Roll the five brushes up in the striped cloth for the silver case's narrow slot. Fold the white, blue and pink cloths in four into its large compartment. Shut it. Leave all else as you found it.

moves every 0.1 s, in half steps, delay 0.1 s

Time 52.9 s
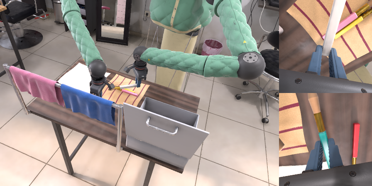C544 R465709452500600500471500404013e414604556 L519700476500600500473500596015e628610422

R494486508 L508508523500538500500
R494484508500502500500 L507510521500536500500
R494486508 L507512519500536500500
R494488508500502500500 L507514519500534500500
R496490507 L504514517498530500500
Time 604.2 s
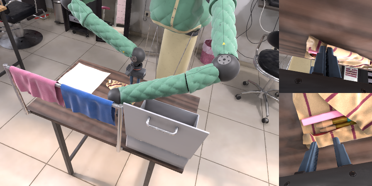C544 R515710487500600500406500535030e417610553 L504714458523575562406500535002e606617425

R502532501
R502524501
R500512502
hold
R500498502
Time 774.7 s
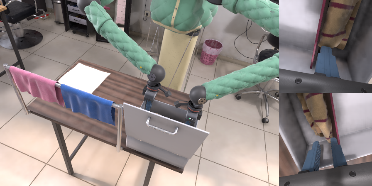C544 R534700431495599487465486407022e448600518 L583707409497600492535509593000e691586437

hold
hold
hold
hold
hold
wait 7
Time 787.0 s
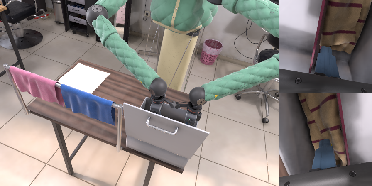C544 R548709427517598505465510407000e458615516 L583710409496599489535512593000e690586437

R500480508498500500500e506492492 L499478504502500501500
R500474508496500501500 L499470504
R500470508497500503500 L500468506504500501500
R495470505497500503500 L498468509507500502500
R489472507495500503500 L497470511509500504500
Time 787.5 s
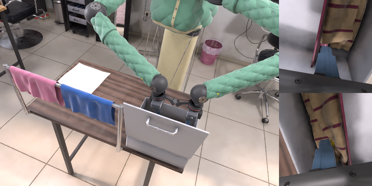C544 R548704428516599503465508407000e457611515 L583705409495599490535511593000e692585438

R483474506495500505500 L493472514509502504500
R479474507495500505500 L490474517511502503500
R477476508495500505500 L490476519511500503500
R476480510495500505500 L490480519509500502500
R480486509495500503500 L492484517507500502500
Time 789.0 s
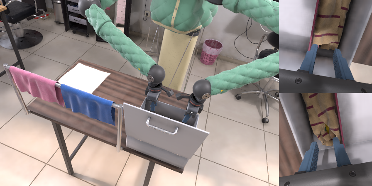C544 R541697431510599496465500406040e449604519 L580697414490599504535500594040e695583440

hold
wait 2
R500496502500506502488e514500490
R502496501500512502500
R504496501502520501500
R505498503504524499500
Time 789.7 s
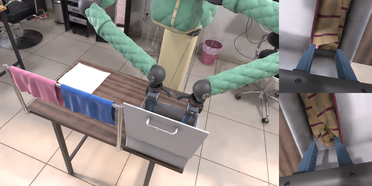C544 R541696430509599496461500408028e450603518 L580697414490599504535500594040e695583440

R506498500504528501500
R506498499504532501500
R508496498504536501500
R506496499504538501500e522510488
R506498500504536501500
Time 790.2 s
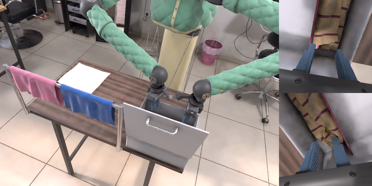C544 R543697430508600498437504422028e452605517 L580697414490599504535500594040e695583440

R506498500504538501500
R508498500504538501500e525510485
R508498498504538501500
R508498498505538503500
R506498499505538503500
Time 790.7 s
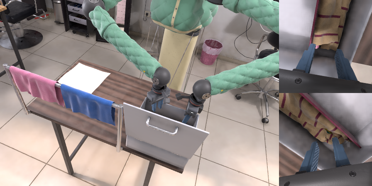C544 R545697429507600500414506449028e455605515 L580697414490599504535500594040e695583439

R506500499505538503500
R506502499504538501500
R508504500504538501500e526512487
R506506499503536503500
R506506499503538503500
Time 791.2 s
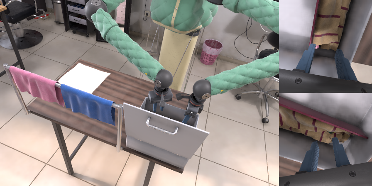C544 R546698428505600503402506482028e458607513 L580697414490599504535500594040e695583439

R506508499503536503500
R506508499503534503500
R506508499503532503500
R504508499502530501500
R504506501502526501500e522510490
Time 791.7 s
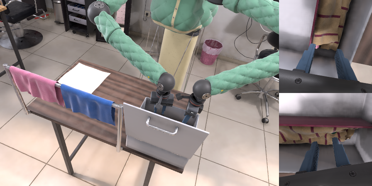C544 R548701426503600505401502514028e462609512 L580697414490599504535500594040e695583439

R504506501502522501500
R504504499502518501500
R500504500502514501500
R500500502500510502500
hold
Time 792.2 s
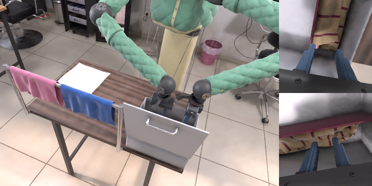C544 R549703426503600507406500533028e464611511 L580697414490599504535500594040e695583439

hold
hold
R500502502
R502506500
R504508499
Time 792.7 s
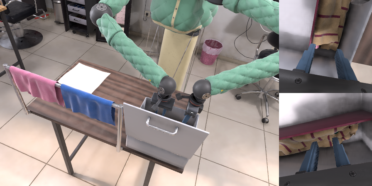C544 R549704425502600506406500535028e465611511 L580697414490599504535500594040e695583440

R504510499
R504512499
R504512499
R502514501
R500514502
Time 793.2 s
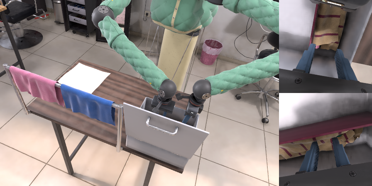C544 R550708424502600506406500535028e467614510 L580697414490599504535500594040e695583440

R499514502
R499514502
R499514504
R501510504
R500506502
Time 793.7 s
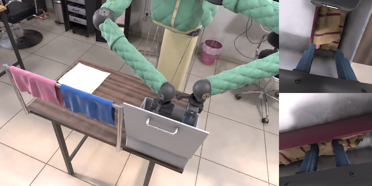C544 R550712425502600507406500535028e468617511 L580697414490599504535500594040e695583439

R500504502
hold
hold
hold
hold
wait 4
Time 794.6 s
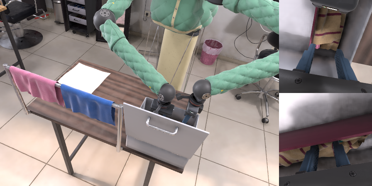C544 R550714425502600507406500535028e468618511 L580697414490599504535500594040e695583439

hold
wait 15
R500498500
R500500500
R500502498
R501502498
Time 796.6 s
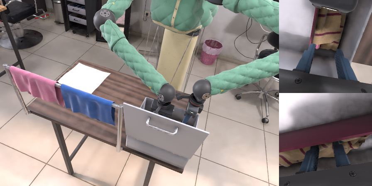C544 R550714425502600507406500535028e469618511 L580697414490599504535500594040e695583439

R501502498
Re517504494
R500500498
hold
R498498500
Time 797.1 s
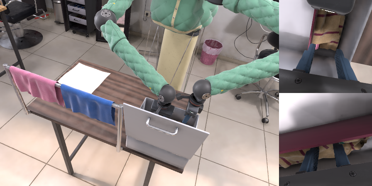C544 R551715424502600507406500535028e470618510 L580697414490599504535500594040e695583439

hold
R499498502500502500497
hold
R499496502498500500500
hold
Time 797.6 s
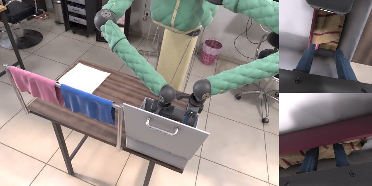C544 R551715424503600507407500536028e470618510 L580697414490599504535500594040e695583439

R500496502500500500497
R500498502500500500500
R500498502500500500497
hold
R499496502498500500497
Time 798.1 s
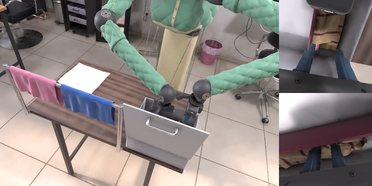C544 R551715424503600507407500536019e470618510 L580697414490599504535500594040e695583439

hold
R499498502500500500497
hold
R500496500500500500497
R500496500
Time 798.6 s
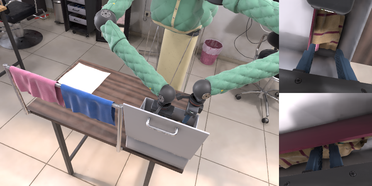C544 R551715424502600507407500536013e470618510 L580697414490599504535500594040e695583439

R500496500498500500497
hold
R499498502500500500497
hold
hold
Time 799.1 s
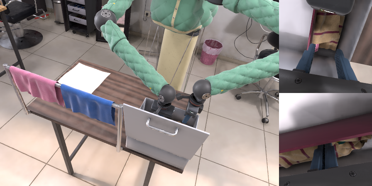C544 R551715424502600507407500536002e470618510 L580697414490599504535500594040e695583439

hold
hold
hold
hold
hold
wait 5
